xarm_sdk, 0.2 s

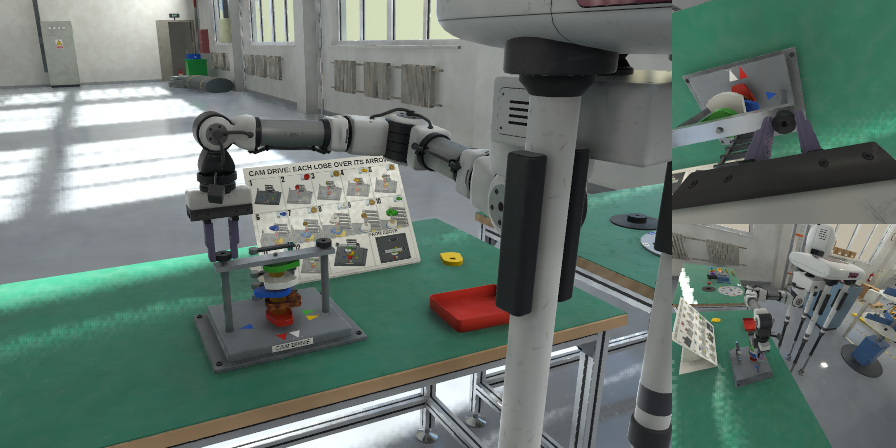R 699 286 1011, -1 1 -100, 17 99 1, 30. Base. Camera -263 643 1383, 81 -51 -30, -54 -84 -2
arm.set_servo_cartesian([698.8, 285.7, 1011.4, 179.5, -0.5, 170.1])
arm.set_gripper_position(234)
base.move(0.0, 0.0, 0.0)

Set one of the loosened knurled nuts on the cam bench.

arm.set_servo_cartesian([700.2, 285.5, 1012.4, 179.5, -0.5, 201.6])
arm.set_gripper_position(113)
base.move(-0.1, -0.1, 0.0)
